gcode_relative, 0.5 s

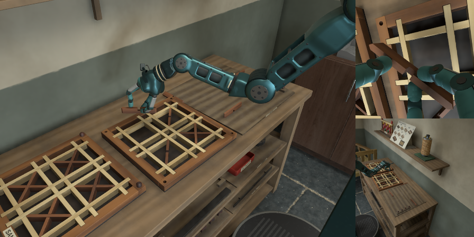R 612 294 153, 30 25 -92, -65 -66 -39, 27, tips 0 -40 153, 11 6 152, -11 6 152. Base. Camera -98 803 745, 57 -56 -60, -70 -71 0

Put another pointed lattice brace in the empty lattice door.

G91 G1 X-0.6 Y0.3 Z-49.2 A0.0 B0.0 C0.0 S12.5
